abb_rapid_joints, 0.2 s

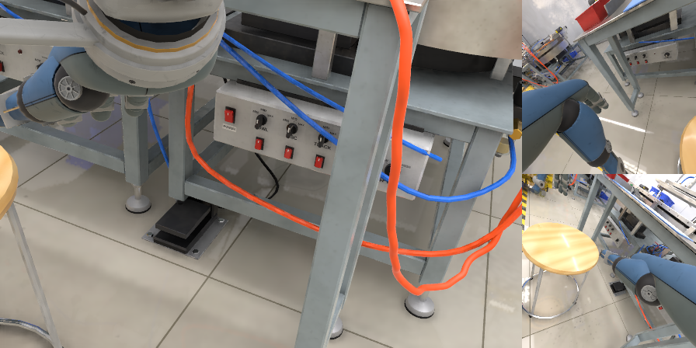R joints 103 25 -30 134 -39 76 2, 329 -503 505, 0 0 -100, 100 0 0, 45, tips 106 157 122, 46 220 165, 8 237 170, -30 225 162. L joints 104 -7 34 91 54 43 -54, 691 -42 530, 0 0 -100, -100 0 0, 154, tips 26 17 196, 37 -167 198, 7 -168 200, -22 -169 194. Torso joints 69. Camera -77 -464 816, 75 -37 -55, -38 -92 10
T_ROB_R: MoveAbsJ [103.3,24.9,-30.0,134.4,-38.5,75.9,2.0], vmax, fine, tool0;
T_ROB_R: g_MoveTo 45.5;
T_ROB_R: Set_thumb [105.7,157.0,122.2];
T_ROB_R: Set_index [45.8,220.0,165.0];
T_ROB_R: Set_middle [7.8,236.9,170.5];
T_ROB_R: Set_ring [-29.6,225.2,162.5];
T_ROB_L: MoveAbsJ [104.3,-6.6,33.8,90.7,54.2,42.6,-54.3], vmax, fine, tool0;
T_ROB_L: g_MoveTo 153.6;
T_ROB_L: Set_thumb [26.4,17.3,196.4];
T_ROB_L: Set_index [37.1,-167.0,198.5];
T_ROB_L: Set_middle [7.1,-167.7,199.6];
T_ROB_L: Set_ring [-22.1,-168.6,193.7];
Set_torso [69.2];

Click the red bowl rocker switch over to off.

T_ROB_R: MoveAbsJ [103.4,24.7,-30.1,134.3,-38.5,75.7,1.9], vmax, fine, tool0;
T_ROB_R: g_MoveTo 42.8;
T_ROB_R: Set_thumb [96.6,156.8,127.1];
T_ROB_R: Set_index [47.8,219.5,165.0];
T_ROB_R: Set_middle [7.7,218.8,180.9];
T_ROB_R: Set_ring [-29.7,216.4,168.4];
